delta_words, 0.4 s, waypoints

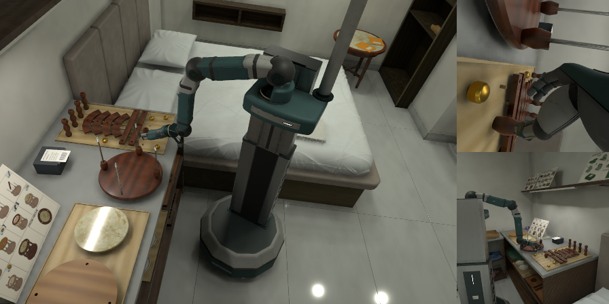R -290 1189 1269, -44 59 67, -87 -10 -48, 50, tips 15 14 124, 24 79 125, 7 79 125. Base. Camera 2048, 8 71 70, 99 -11 0

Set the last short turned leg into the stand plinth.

R left 18 down 24 away 41 tipaway 11 ccw 2 tipright 1 open 1t500500500i500500500m500500500 B500500500
